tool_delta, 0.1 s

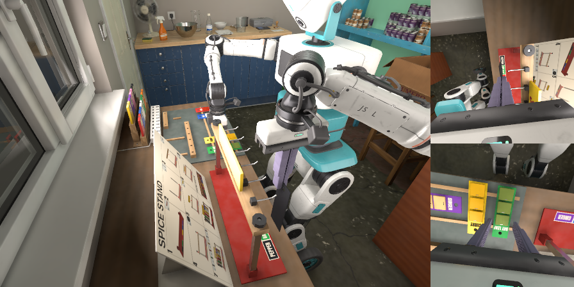R -4 623 820, 0 100 0, 21 0 -98, 61. L 139 395 373, -1 100 3, -96 0 -27, 1. Base. Camera 664, -2 60 80, 100 3 0

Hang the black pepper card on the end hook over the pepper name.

R500500499500500500500 L508506503499503506502
